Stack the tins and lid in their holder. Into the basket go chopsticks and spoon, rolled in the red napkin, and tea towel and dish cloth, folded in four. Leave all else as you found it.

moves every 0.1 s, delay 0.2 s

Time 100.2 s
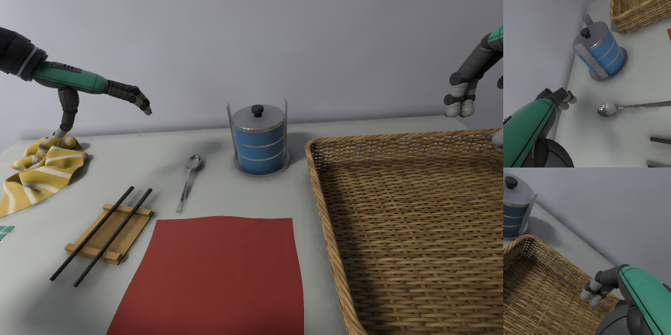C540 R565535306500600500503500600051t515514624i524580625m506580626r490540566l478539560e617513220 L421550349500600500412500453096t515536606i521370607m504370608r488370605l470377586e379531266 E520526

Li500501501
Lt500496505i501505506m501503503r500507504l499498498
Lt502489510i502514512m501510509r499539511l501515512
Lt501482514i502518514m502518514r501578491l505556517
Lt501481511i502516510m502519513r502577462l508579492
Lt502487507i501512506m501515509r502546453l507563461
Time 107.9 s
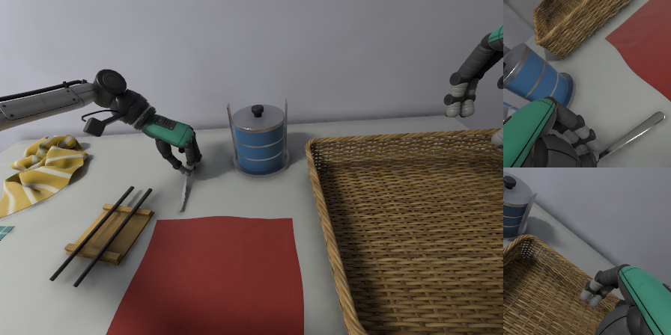C540 R565535306500600500504500600051t515514624i524580625m506580626r490540566l478539560e617513220 L453580348500600500400500504000t516458623i523448625m506449624r490459560l479460555e389524281 E520526

L500493500t500499500m500501499
L500495500t500494498i499504498m499503498r500500499l501500499
Lt501491497i498505498m500505498r500500497l501500498
Lt500496498i499503499m500502499l501500497
Li499502499r500500497
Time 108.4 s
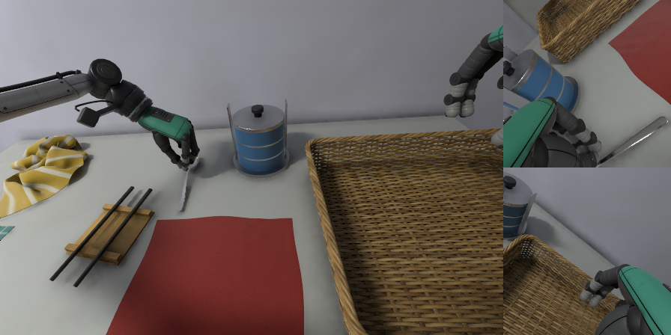C540 R565535306500600500504500600051t515514624i524580625m506580626r490540566l478539560e617513220 L453576348500600500400500504000t515458624i524450625m506450625r490460565l479461559e389523281 E520526

Lt500499499i500500499m500500499
L500501499t500506501i501492501m500491501r500500501l500500501
L500503499t500515501i501484501m500487500r500500502
L499505499500499500500t500518500i501479501m500483500l500500502
L499505499t500513500i499487500m500487500r500500502l500500502
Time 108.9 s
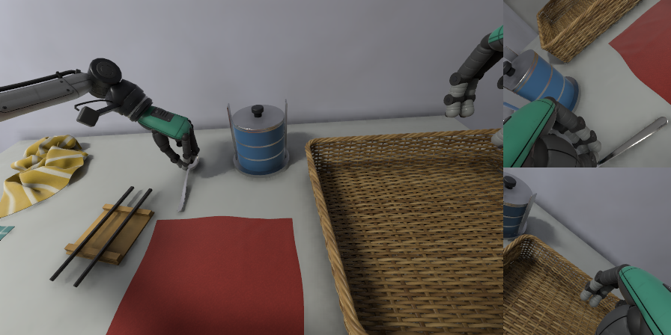C540 R565535306500600500504500600051t515514624i524580625m506580626r490540566l478539560e617513220 L453576348500600500400500504001t515461624i524445626m507445625r490460563l479461557e389523281 E520526

L500505498500499500500i499494499r500500502
L500504499
L500503499501499500500
L500502499
hold
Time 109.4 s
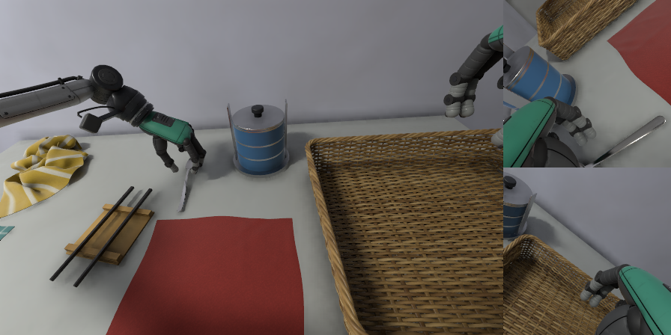C540 R565535306500600500504500600051t515514624i524580625m506580626r490540566l478539560e617513220 L453579348500600500400500502032t515477625i524429625m507430625r490460566l479461559e388524280 E520526

hold
L500502500
L500505500
L500508500
L499510499
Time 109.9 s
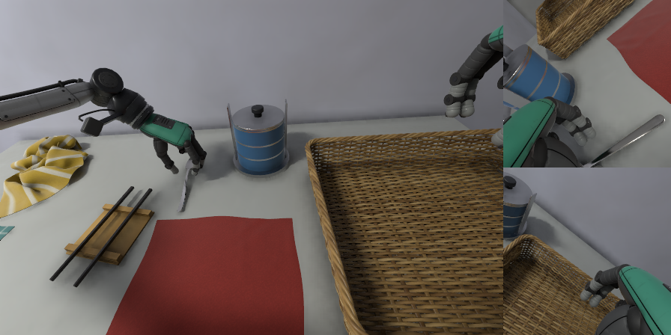C540 R565535306500600500504500600051t515514624i524580625m506580626r490540566l478539560e617513220 L453580348500600500400500502033t515477625i524429625m507430625r490460566l479461559e388524280 E520526

L499511499
L500511499
L500508500
L500505500
hold
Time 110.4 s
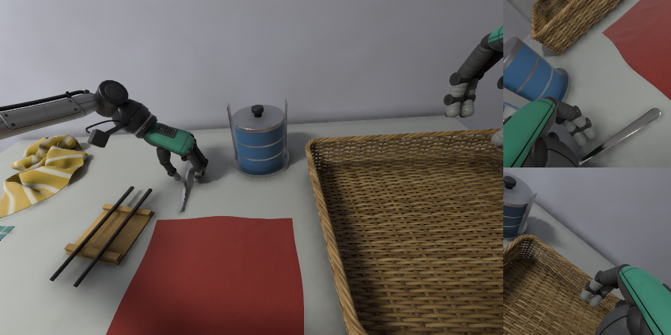C540 R565535306500600500504500600051t515514624i524580625m506580626r490540566l478539560e617513220 L453586347500600500400500502033t515477625i524429625m507430625r490460566l479461559e388525280 E520526

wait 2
Lt500493500i500504500m500505500
hold
Li500504500m500505500
Lt500494499i500504500m500505500
Lt500494499i500504500m500505500
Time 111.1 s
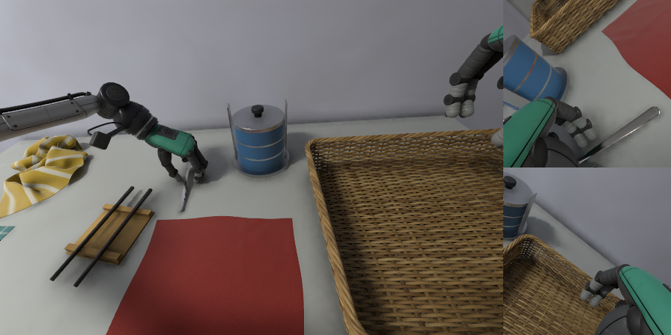C540 R565535306500600500504500600051t515514624i524580625m506580626r490540566l478539560e617513220 L453586348500600500400500502025t515473625i524433625m507434625r490460566l479461559e388525280 E520526

Li500504500m500505500
Lt500496500i500504500m500505500
Lt500497500i500504500m500505500
Lt500497500i500505500m500505500
Lt500496500i500505500m500505500
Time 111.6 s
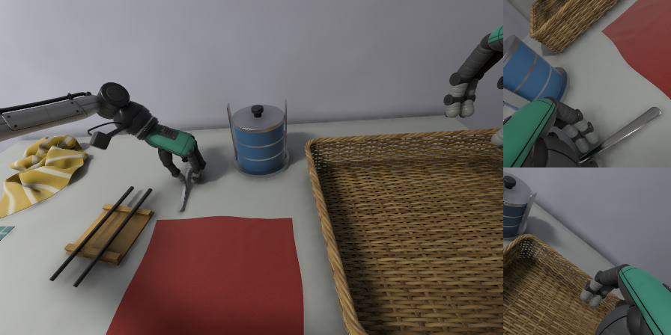C540 R565535306500600500504500600051t515514624i524580625m506580626r490540566l478539560e617513220 L453586348500600500400500502012t515467624i524438625m507442625r490460566l479461559e388525280 E520526

Li500505500m500505500
Lt500496500i500505500m500504500
Lt500496500i500505500
Lt500501500i500506500
Lt500496499i499503499m499503499
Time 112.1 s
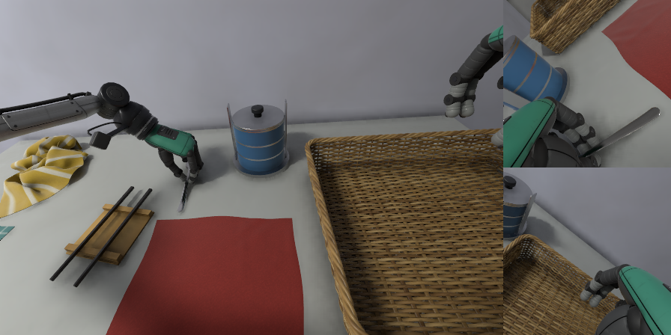C540 R565535306500600500504500600051t515514624i524580625m506580626r490540566l478539560e617513220 L453586348500600500400500502001t515462624i524444626m507448626r490460566l479461559e388525280 E520526

Lt501491496i498504497m499505497r500500497l500500498
Lt502485494i498504497m499506496
Lt501488496m500505497r500500497l501500497
Li499504499r500500497
Lm500505498r500500497l501499498
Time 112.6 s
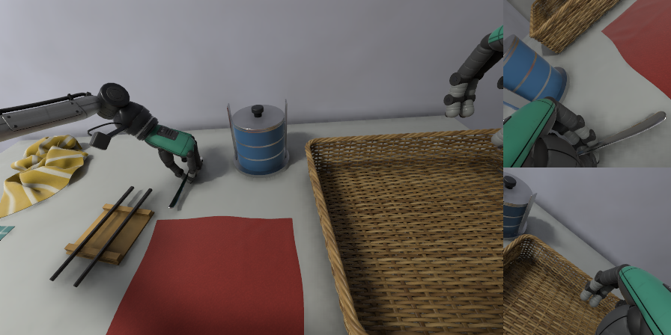C540 R565535306500600500504500600051t515514624i524580625m506580626r490540566l478539560e617513220 L453586348500600500400500502000t516457623i523448624m506451624r490460563l478461557e388525280 E520526

Lr500500497l500500498
Lt501490496i499505498m499506497r500500497l500500498
Ll500500498
Lr500499498l500499498
Lr500499498l500499498
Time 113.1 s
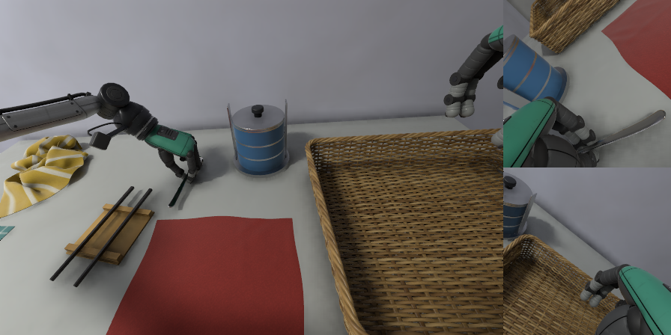C540 R565535306500600500504500600051t515514624i524580625m506580626r490540566l478539560e617513220 L453586348500600500400500502000t516457623i523448625m506452624r490460559l479460554e388525280 E520526

L500499500t502483492i498508496m499509495
L500496500t502477489i498511495m499512493r499499499l500499499
L500494500l500499499
L500493499t502478489r499498499
L500494499m500508495
L500494500
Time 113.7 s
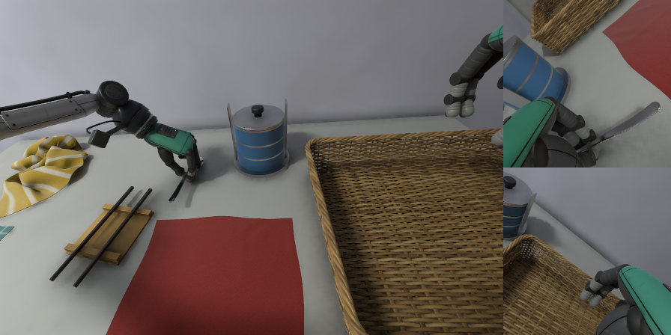C540 R565535306500600500504500600051t515514624i524580625m506580626r490540566l478539560e617513220 L453585348500600500400500502000t516454622i524448625m505456622r490459557l478458551e388525280 E520526

L500495500
hold
L500498500t501488495i497508497m500504498r500499499
Lt500495498i498505498m501500500
Lm500499500
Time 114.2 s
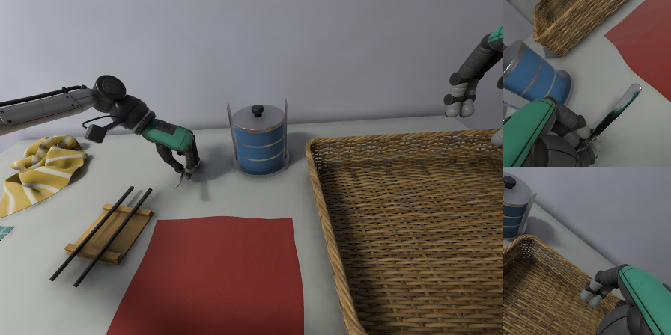C540 R565535306500600500504500600051t515514624i524580625m506580626r490540566l478539560e617513220 L453583347500600500400500502000t516453622i524448625m505456622r490458556l478458551e388525280 E520526

L500501500
L500504500
L500505499
L500505499
L500506500t500493498
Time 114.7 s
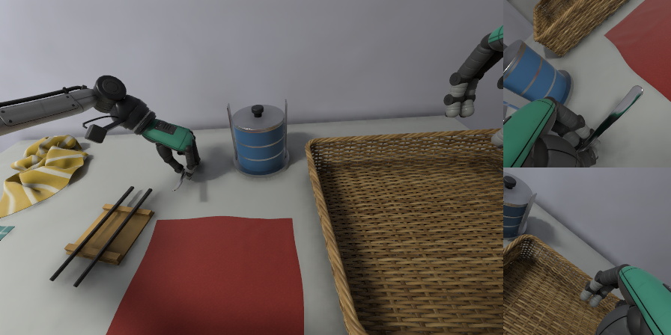C540 R565535306500600500504500600051t515514624i524580625m506580626r490540566l478539560e617513220 L453584348500600500400500502000t516454622i524447625m505455622r490457556l478458551e388525280 E520526

L500506500i498507498m500501500
L500504499t500492497
L500502499t500492496m500503499
Lt500491496i498508497
Lt500490496m500503499
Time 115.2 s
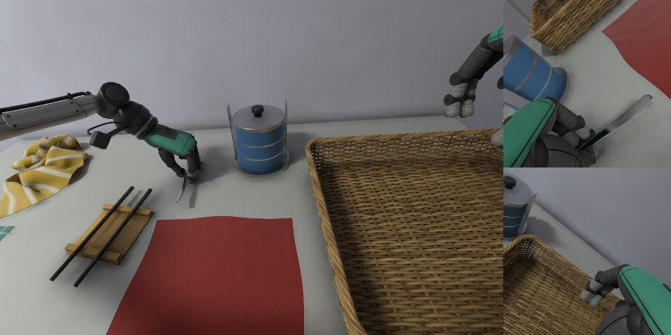C540 R565535306500600500504500600051t515514624i524580625m506580626r490540566l478539560e617513220 L453586347500600500400500502000t516454623i524447626m505455623r490457556l478458551e388525280 E520526

Lt501487495i498509496m500504498
Lt500493497i499505498m500502499
Lt500500499i500499500m500499500
Lt500501500
Lt500502500i500498500m500498500
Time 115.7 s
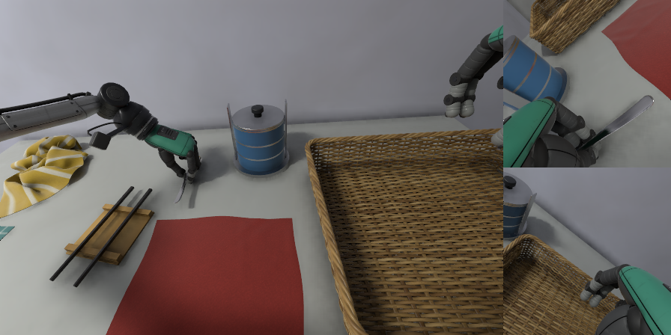C540 R565535306500600500504500600051t515514624i524580625m506580626r490540566l478539560e617513220 L453586347500600500400500502000t516455623i524447625m505456623r490457556l478458551e388525280 E520526

Lt500502500i500497500m500497500
Lt499503500i500496500m500496500
Lt499511501i500490500m500488501r500502504l500501503
Lt498519502i500485500m500483503
Lt498523502i500482500m500481503r500502507l501502506
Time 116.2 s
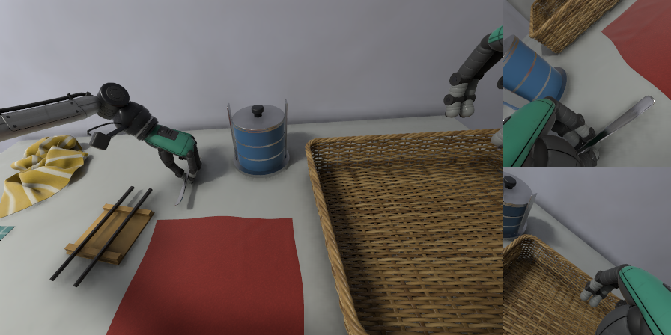C540 R565535306500600500504500600051t515514624i524580625m506580626r490540566l478539560e617513220 L453586347500600500400500502000t517456622i523444625m505454622r490457556l478458551e388525280 E520526

Lt499517501i499477499m501481502l500501503
Li499481499m501486501r500500504l500500503
Li499487499m501491500r500500502l500500502
Li501503501m500494500r500500502
Li501509501m500495500r500500502
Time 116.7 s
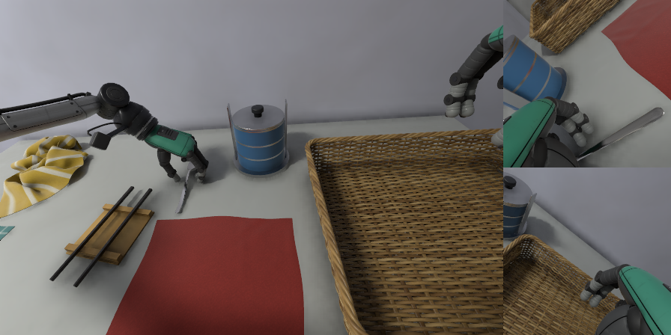C540 R565535306500600500504500600051t515514624i524580625m506580626r490540566l478539560e617513220 L453586347500600500400500502044t515481624i523416624m506428625r490459564l478460557e388525280 E520526

Li501509501l501500501
Lt500496500i500500501m500501501l501501501
Lt501490499i500500501m500506500r500500498l501500499
Lt501484497i500503500m500509498r500500497l500500497
Lt500504500i500503500m500499500r500500501l500500501
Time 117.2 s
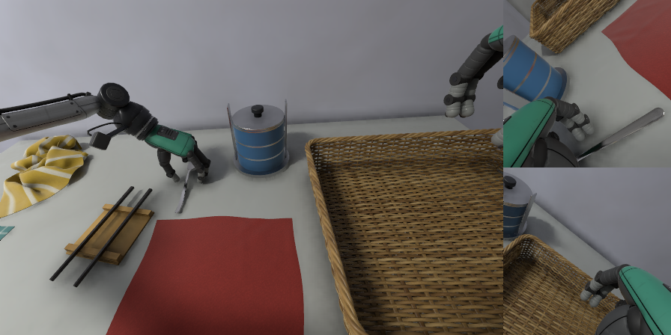C540 R565535306500600500504500600051t515514624i524580625m506580626r490540566l478539560e617513220 L453586347500600500400500502043t515480624i524422625m506423625r490459566l479461559e388525280 E520526

Lt499509501i500503500m500496501r500500502l500500502
Li500502500l500500502
Li500502500
Li500502500
Li500502500
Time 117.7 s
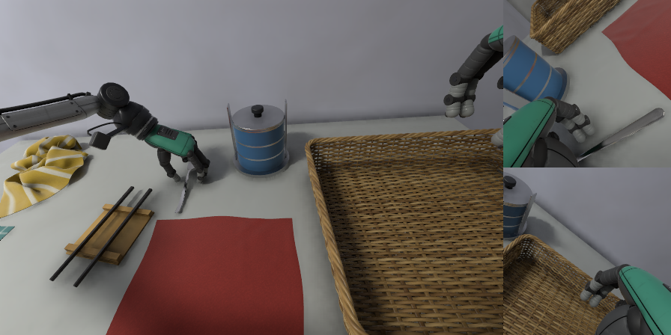C540 R565535306500600500504500600051t515514624i524580625m506580626r490540566l478539560e617513220 L453586347500600500400500502042t515481624i524424625m506424625r490459566l478461559e388525280 E520526

Li500502500
L499498501t500506500i500496500m500494500
L499494501t500511500i500489500m500487500
L500489502i500488500m500489500
L501485502i500493500m500494500
L501485505m500499500
L501488510
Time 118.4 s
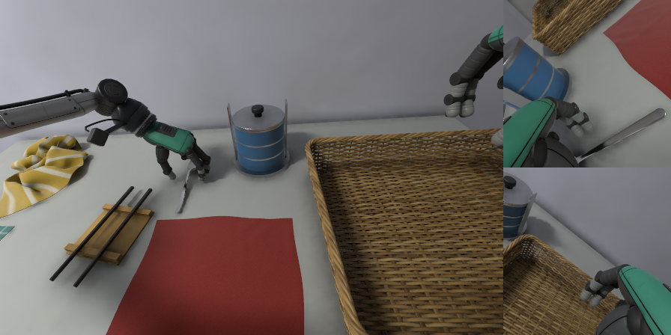C540 R565535306500600500504500600051t515514624i524580625m506580626r490540566l478539560e617513220 L453583348500600500400500502063t515492624i524414626m506413625r490459566l478461559e388524280 E520526

L500492514
L500494517
L500494517
L500495516
L500497513
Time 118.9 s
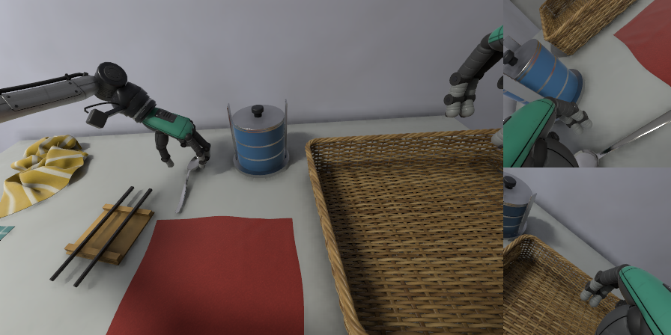C540 R565535306500600500504500600051t515514624i524580625m506580626r490540566l478539560e617513220 L453578355500600500400500502065t515493624i524413626m506413625r490459566l478461559e393521285 E520526

L500498511500500500500
L500499507
hold
hold
hold
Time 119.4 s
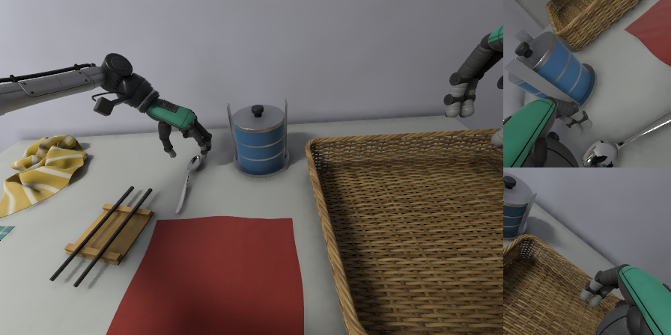C540 R565535306500600500504500600051t515514624i524580625m506580626r490540566l478539560e617513220 L453577360500600500400500502065t515493624i524413626m506413625r490459566l478461559e397520289 E520526

L500502500
L501505500500501500500
L501509501
L501510501500501500500
L501512501500501500500
L502512501500501500500
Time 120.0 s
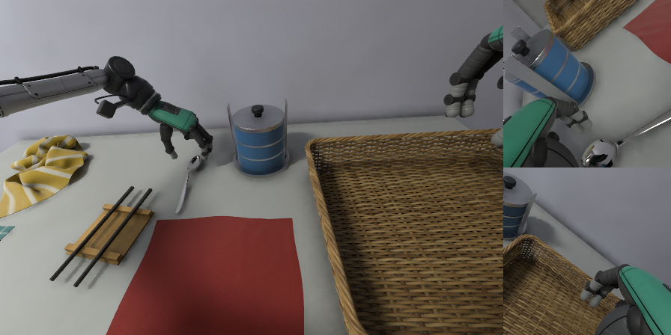C540 R565535306500600500504500600051t515514624i524580625m506580626r490540566l478539560e617513220 L454580361500600500400500503065t515493624i524413626m506413625r490459566l478461559e398521290 E520526

L501511500500501500500
L501509500
L501507500500501500500
L501505500
L500502500
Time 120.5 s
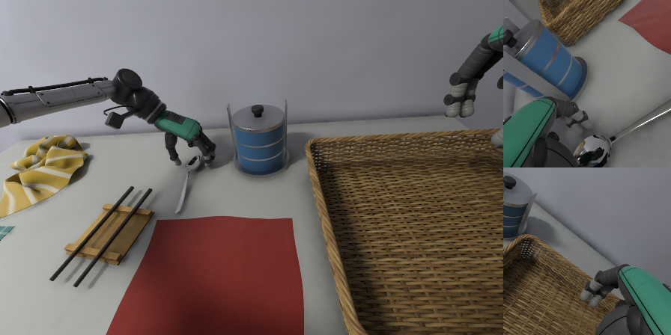C540 R565535306500600500504500600051t515514624i524580625m506580626r490540566l478539560e617513220 L454585361500600500400500505065t515493624i524413626m506413625r490459566l478461559e399522291 E520526

hold
hold
Lt500494500i500505500m500506500
Lt500488500i500510500m500511500
Lt500488500i500511500m500512500
Lt500489500i500512500m500512500
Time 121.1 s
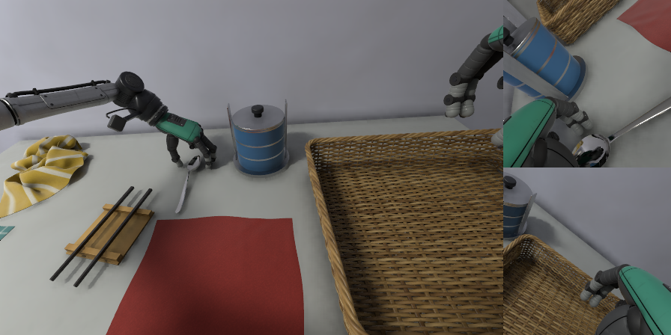C540 R565535306500600500504500600051t515514624i524580625m506580626r490540566l478539560e617513220 L455586361500600500400500505055t515488624i524418626m506418625r490459566l478461559e399523291 E520526

Lt500491500i500513500m500512500
Lt500492500i500506500m500507500
Lt500497500i500505500m500505500
Li500503499m500501499
Lt501496499i499505499m500502499r500500498l501500499
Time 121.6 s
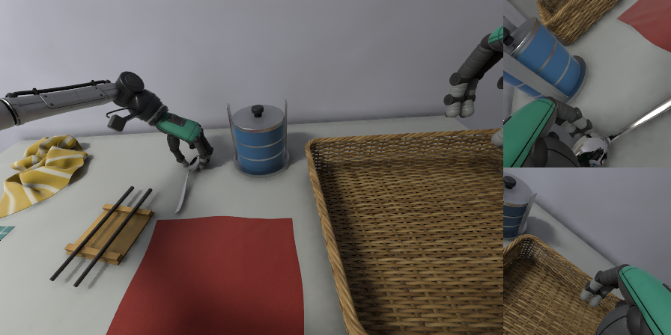C540 R565535306500600500504500600051t515514624i524580625m506580626r490540566l478539560e617513220 L455586361500600500400500505028t515475624i524431626m506432625r490459566l478461559e399523291 E520526

Lt501492498i499507499m500505499r500500497l501500497
Lt501491498i499506499m500505499
Lt501492498m500505499r500500497l500500498
Lt500493498i500505499m500504499r500500497l500500498
L500500500t500495499l500499498
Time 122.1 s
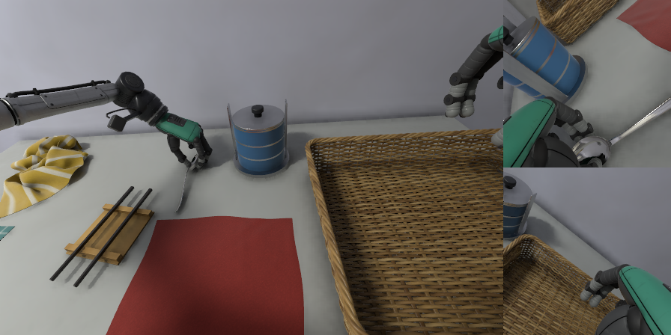C540 R565535306500600500504500600051t515514624i524580625m506580626r490540566l478539560e617513220 L454586361500600500400500505013t516467623i523439624m506438624r490460563l479461556e399523291 E520526

Lt499500500i500501500m500500501r500500497l501499498
Lt500504501i500498500m500498501l501499498
Lt500506502i500497501m500497501r500499498l500499498
Lt500498500i500502500m500502500l500500499
Lt501491498i500506499m500506499r500499499
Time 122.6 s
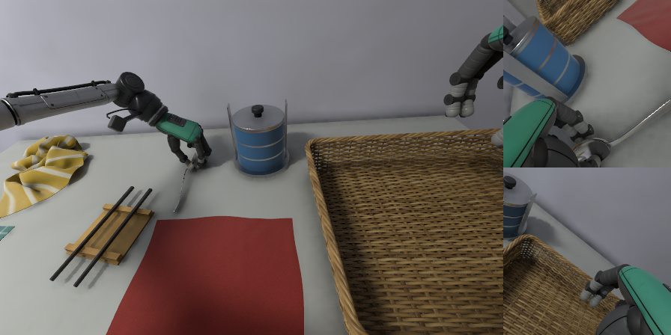C540 R565535306500600500504500600051t515514624i524580625m506580626r490540566l478539560e617513220 L454586361500600500400500505012t516467623i523441624m506438624r490459559l479459553e399523291 E520526

Lt501487496i499507498m500507498r500499499l500500499
Lt501489497i499507498m500506498r500499498l500499499
Li499505499l500499499
Lm499504499r500499498
Lt500493498i499506499l500500499
